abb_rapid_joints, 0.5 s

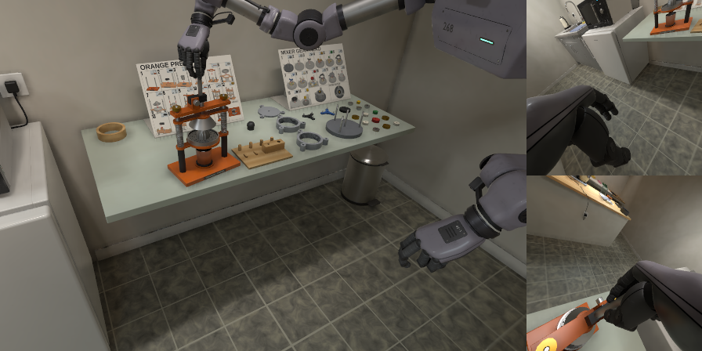R joints 55 21 56 49 -99 -64, 647 -371 1133, 0 0 -100, 48 88 0, 10, tips 14 32 124, 21 57 126, 5 56 125, -11 40 66, -27 37 60. L joints -48 12 139 15 -60 5, 200 256 947, -14 -15 -98, -99 10 12, 59, tips 15 -9 124, 24 -84 125, 5 -84 126, -11 -40 66, -27 -37 60. Torso joints 690. Base. Camera 654 650 1479, -18 -79 -58, -98 18 6
T_ROB_R: MoveAbsJ [54.7,21.1,56.4,48.8,-98.6,-63.6], vmax, fine, tool0;
T_ROB_R: g_MoveTo 9.9;
T_ROB_R: Set_thumb [14.4,31.7,124.4];
T_ROB_R: Set_index [21.3,57.0,125.7];
T_ROB_R: Set_middle [5.0,56.1,125.2];
T_ROB_R: Set_ring [-11.3,40.2,66.0];
T_ROB_R: Set_little [-27.0,37.4,59.5];
T_ROB_L: MoveAbsJ [-48.1,11.8,139.0,15.0,-59.9,4.9], vmax, fine, tool0;
T_ROB_L: g_MoveTo 59.4;
T_ROB_L: Set_thumb [15.1,-9.5,124.3];
T_ROB_L: Set_index [23.9,-83.9,125.4];
T_ROB_L: Set_middle [5.0,-83.9,125.7];
T_ROB_L: Set_ring [-11.3,-40.2,65.9];
T_ROB_L: Set_little [-27.0,-37.2,59.7];
Set_torso [689.7];
Set_base [0.0,0.0,0.0];

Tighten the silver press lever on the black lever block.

T_ROB_R: MoveAbsJ [39.4,17.8,82.3,26.3,-86.5,-14.8], vmax, fine, tool0;
T_ROB_R: g_MoveTo 0.0;
T_ROB_R: Set_thumb [15.7,45.4,120.6];
T_ROB_R: Set_index [20.3,49.5,122.9];
T_ROB_R: Set_middle [5.0,50.5,122.8];
T_ROB_R: Set_ring [-11.3,40.2,63.1];
T_ROB_R: Set_little [-27.0,37.4,56.5];
T_ROB_L: Set_thumb [15.0,-9.7,124.3];
T_ROB_L: Set_index [24.1,-84.3,125.4];
T_ROB_L: Set_middle [5.0,-83.8,125.7];
T_ROB_L: Set_ring [-11.6,-40.8,65.2];
T_ROB_L: Set_little [-27.1,-37.2,59.4];
